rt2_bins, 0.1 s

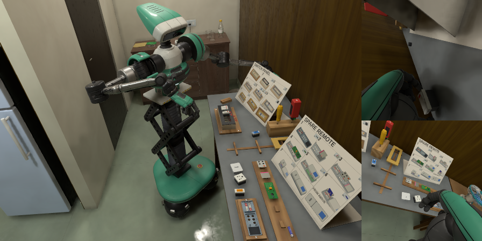R 412 -252 316, 1 0 -100, 91 41 1, 66, tips 16 6 125, 23 87 126, 6 87 126, -10 40 66, -21 39 60. L 423 715 32, 40 42 -81, -72 70 0, 38, tips 15 -10 124, 15 -83 125, 6 -43 75, -10 -40 66, -22 -39 60. Base. Camera 1169 -963 993, -62 55 -56, 71 70 -10

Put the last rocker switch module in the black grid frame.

0 128 128 128 128 128 128 79 128 128 128 128 128 128 128 128 128 128 128 128 128 128 128 128 128 128 128 128 128 160 128 126 128 128 131 128 128 128 128 128 128 128 128 128 128 128 128 128
